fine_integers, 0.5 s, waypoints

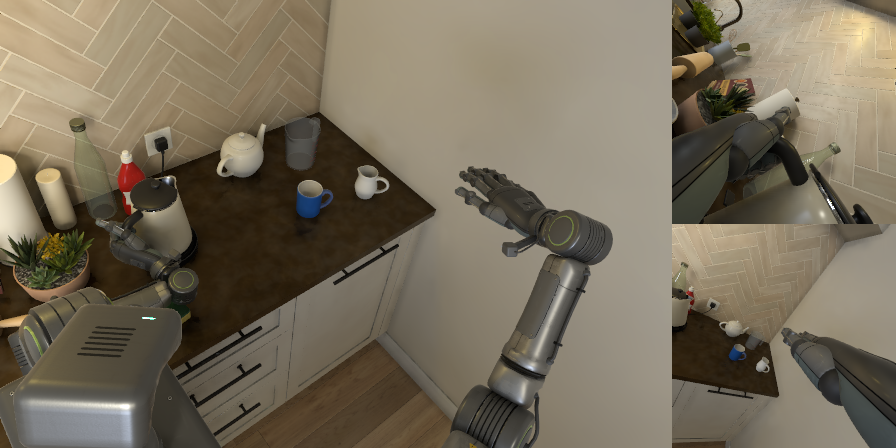R 790 61 469, 12 29 -95, 37 87 31, 35, tips 67 123 88, 32 171 115, 5 182 122, -21 172 116, -47 144 105. L 317 755 176, 38 90 21, 93 -37 -5, 0, tips 70 -117 93, 26 -47 85, 6 -51 85, -14 -54 84, -35 -60 88. Camera 47 -243 1211, 50 47 -73, 77 -63 11
78996,6103,46868,6082,29820,4751,3536,6653,12335,8829,3217,17075,11478,550,18226,12180,-2086,17211,11561,-4664,14350,10503,31677,75542,17583,-13183,-8271,-15709,0,7004,-11669,9344,2620,-4745,8482,572,-5110,8475,-1416,-5416,8358,-3499,-5969,8763

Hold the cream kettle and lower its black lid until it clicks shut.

78926,6054,46938,6082,29818,4747,3548,6707,12357,8842,3224,17077,11474,556,18243,12160,-2083,17213,11557,-4786,14583,10163,31640,75421,17450,-13182,-8137,-15663,0,7644,-11334,9477,2791,-9377,12511,386,-9427,13016,-1535,-9114,12547,-3687,-7860,10665
